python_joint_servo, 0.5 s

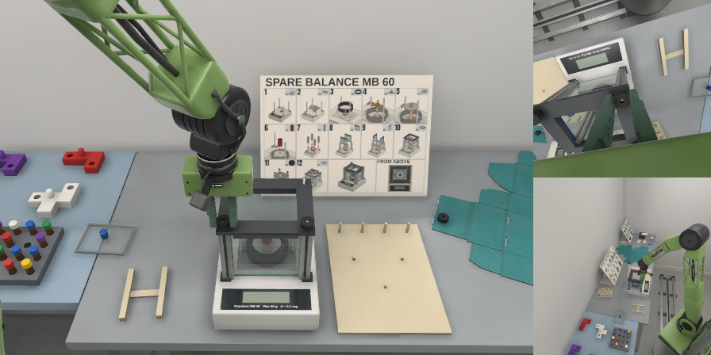R joints -4 13 132 0 34 -33, 566 32 204, 1 0 -100, -59 81 0, 24. Torso joints 577. Base. Camera 130 -398 814, 61 47 -64, 60 -80 -1
arm.servo_j([-0.064, 0.234, 2.301, 0.000, 0.601, -0.569])
arm.gripper.move(0.024)
torso.move(0.577)
base.move(0.000, 0.000, 0.000)

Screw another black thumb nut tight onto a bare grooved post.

arm.servo_j([-0.064, 0.235, 2.300, 0.002, 0.604, 0.247])
arm.gripper.move(0.016)
